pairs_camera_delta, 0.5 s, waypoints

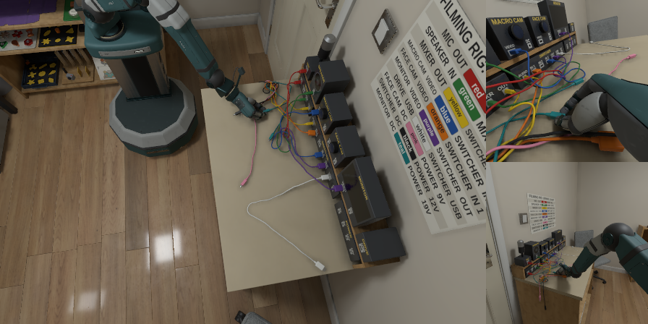R 85 -208 1152, 75 7 66, 23 90 -36, 0, tips 17 36 124, 16 55 125, 7 44 68. Base. Camera 996, 4 -38 -92

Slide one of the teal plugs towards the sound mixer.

position x=+18 y=-13 z=+0 rotation rx=+0.2 ry=+0.3 rz=-1.5 thumb thumb_x=+0 thumb_y=+11 thumb_z=-4 index index_x=+2 index_y=-11 index_z=-4 middle middle_x=+0 middle_y=+1 middle_z=-5
